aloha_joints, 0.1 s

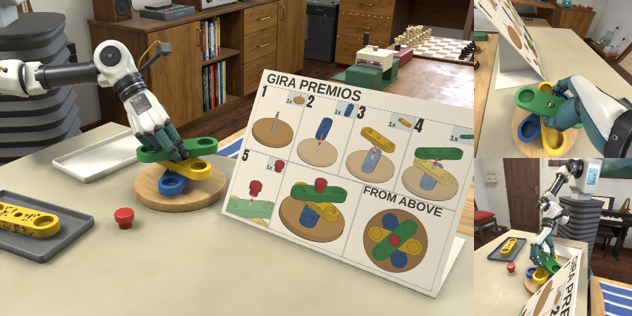R joints 7 39 88 7 -65 91, 493 -546 100, 42 12 -90, 23 -97 -2, 44, tips 14 16 124, 24 75 126, 6 75 125, -10 43 56, -22 41 51. Torso joints 378. Base. Camera 531 -1498 544, 8 89 -44, 100 -10 0
[0.128, 0.685, 1.543, 0.124, -1.133, 1.580, 0.46, 0.014, 0.016, 0.124, 0.024, 0.075, 0.126, 0.006, 0.075, 0.125, -0.010, 0.043, 0.056, -0.022, 0.041, 0.051, 0.378, 0.000, 0.000, 0.000]

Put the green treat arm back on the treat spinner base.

[0.127, 0.684, 1.539, 0.126, -1.128, 1.579, 0.31, 0.015, 0.040, 0.119, 0.023, 0.063, 0.123, 0.006, 0.063, 0.122, -0.011, 0.042, 0.056, -0.021, 0.041, 0.051, 0.378, 0.000, 0.000, 0.000]
